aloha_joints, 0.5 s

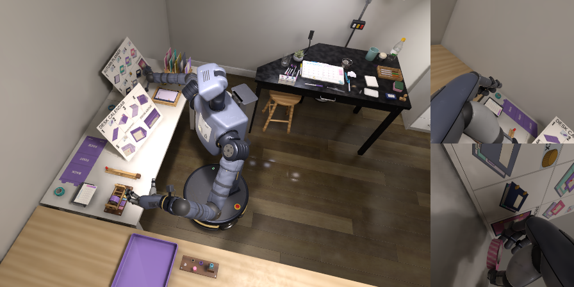R joints 142 130 -136 73 -4 -58 25, 114 -877 837, -63 -48 -61, 55 -83 8, 44, tips 15 17 125, 21 78 126, 4 75 125, -12 71 122, -27 73 109. L joints 36 23 13 114 75 -86 55, 531 187 1184, 2 -95 -31, -100 -1 -4, 96, tips 15 12 123, 21 -106 124, 4 -106 125, -13 -107 122, -28 -104 102. Torso joints 692. Base. Camera 547 785 2264, -31 -49 -81, -87 49 4
[0.628, 0.407, 0.219, 1.982, 1.314, -1.501, 0.966, 1.00, 0.015, 0.012, 0.123, 0.021, -0.106, 0.124, 0.004, -0.106, 0.125, -0.013, -0.107, 0.122, -0.028, -0.104, 0.102, 2.471, 2.266, -2.379, 1.267, -0.073, -1.016, 0.441, 0.46, 0.015, 0.017, 0.125, 0.021, 0.078, 0.126, 0.004, 0.075, 0.125, -0.012, 0.071, 0.122, -0.027, 0.073, 0.109, 0.692, 0.000, 0.000, 0.000]

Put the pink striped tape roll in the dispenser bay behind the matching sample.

[0.628, 0.407, 0.218, 1.981, 1.314, -1.500, 0.966, 1.00, 0.015, 0.012, 0.123, 0.021, -0.106, 0.124, 0.004, -0.106, 0.125, -0.013, -0.107, 0.122, -0.028, -0.104, 0.102, 2.377, 2.224, -2.031, 1.455, 0.366, -1.162, 0.173, 0.44, 0.015, 0.018, 0.125, 0.021, 0.076, 0.125, 0.004, 0.075, 0.125, -0.012, 0.071, 0.122, -0.027, 0.073, 0.109, 0.692, 0.000, 0.000, 0.000]
